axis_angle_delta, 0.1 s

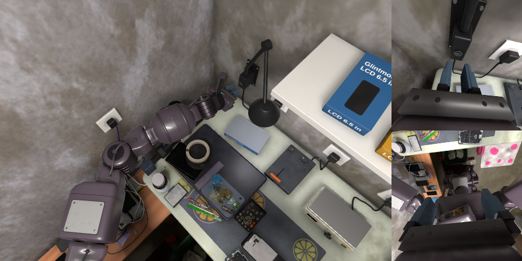R 460 -12 521, 0 0 -100, 0 -100 0, 94. L 1053 325 216, 91 -5 -42, -5 -100 0, 22. Camera 556 10 1125, 27 32 -91, 66 -75 -7

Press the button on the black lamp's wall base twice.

right position: 0.0 0.0 0.0
left position: -2.6 -0.7 1.4; rotation: -0.11 0.41 -0.90 0.1; gripper: 5.5
